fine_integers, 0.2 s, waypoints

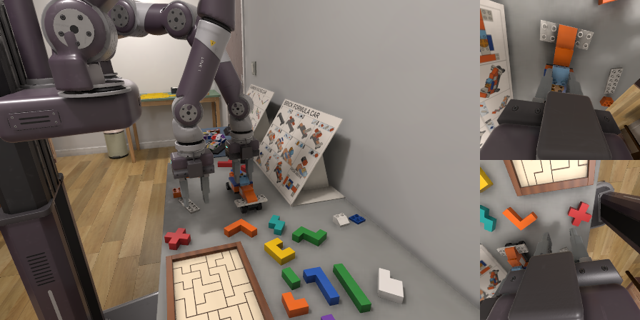R 231 -221 114, -1 0 -100, -99 11 1, 39. L 416 -107 86, 0 0 -100, -99 11 0, 30. Base. Camera 91 -806 447, 38 85 -37, 91 -42 -3
23120,-22066,11429,20895,-23407,-83,3881,41596,-10731,8574,20951,-23403,-41,3036,0,0,0

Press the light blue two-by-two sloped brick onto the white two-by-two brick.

23131,-22070,11424,20891,-23403,-72,3881,41624,-10715,8561,20950,-23404,-33,0,-2,-19,-2
